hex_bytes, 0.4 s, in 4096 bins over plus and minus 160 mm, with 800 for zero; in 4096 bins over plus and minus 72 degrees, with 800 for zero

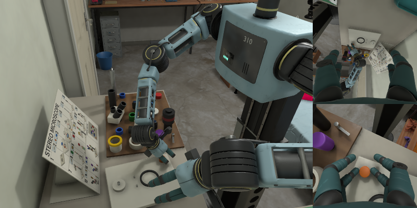R 47 759 681, 39 85 35, 62 4 -78, 39, tips 19 -28 131, 19 28 131, -19 21 131, -19 -22 131. L 63 464 337, -25 84 49, -89 0 -46, 112, tips 19 66 131, 19 -66 131, -19 -66 131, -19 66 131. Base. Camera 811, 1 59 81, 100 -1 0

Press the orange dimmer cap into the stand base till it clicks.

8817F872B800800800AAF80080C8008007F38008008478028007D0801800800800800800800000800800800800800800800800800800800800800800800
